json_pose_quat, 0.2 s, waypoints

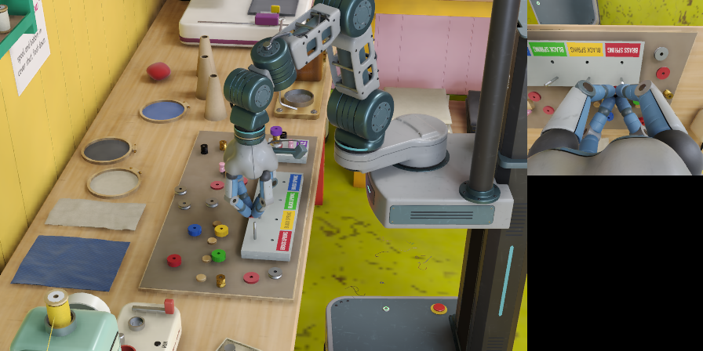R 437 344 101, 0 -1 -100, 77 64 -1, 7, tips 0 -13 157, 14 0 158, 0 13 157, -12 0 158. Base. Camera 366 1797 1096, 3 -84 -54, -100 -2 -1
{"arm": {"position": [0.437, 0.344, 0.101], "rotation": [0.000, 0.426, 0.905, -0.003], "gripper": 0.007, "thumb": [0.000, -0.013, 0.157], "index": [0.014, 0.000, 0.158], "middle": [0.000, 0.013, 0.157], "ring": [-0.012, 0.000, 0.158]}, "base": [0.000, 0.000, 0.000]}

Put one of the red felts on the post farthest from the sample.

{"arm": {"position": [0.433, 0.354, 0.098], "rotation": [-0.002, 0.431, 0.903, 0.000], "gripper": 0.000, "thumb": [0.000, -0.010, 0.156], "index": [0.007, 0.000, 0.155], "middle": [0.000, 0.007, 0.155], "ring": [-0.005, 0.000, 0.154]}, "base": [0.000, 0.000, -0.001]}
